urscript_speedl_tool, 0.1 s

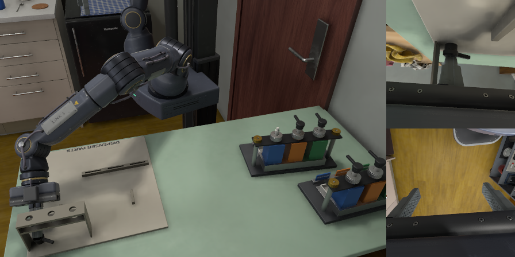R -462 472 1424, 0 100 0, 47 0 -88, 110. L -390 732 495, 16 61 -77, 98 1 21, 0. Base. Camera 775, 0 62 78, 100 -1 0

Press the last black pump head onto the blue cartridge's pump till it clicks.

speedl(in_tool([0.000, 0.000, 0.000, 0.00, 0.00, 0.00]), a=5) # right
rq_move(0) # right
speedl(in_tool([0.039, -0.003, -0.051, 0.00, 0.00, 0.00]), a=5) # left
rq_move(255) # left
set_base([0.000, 0.000, 0.00])
